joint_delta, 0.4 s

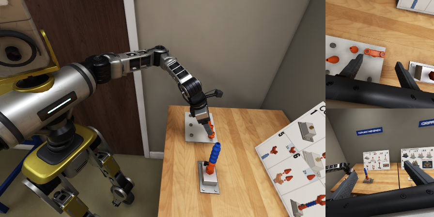R joints -38 71 117 132 -52 69 7, 237 -291 507, 82 56 -10, 57 -82 9, 110. L joints 77 69 -83 110 -119 76 66, 487 355 99, 41 16 -90, 37 -93 0, 76. Torso joints 434. Base. Camera 555 -197 624, -36 68 -64, 89 46 -1

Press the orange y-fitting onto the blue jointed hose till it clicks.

L484515495490493475494500 B500500500
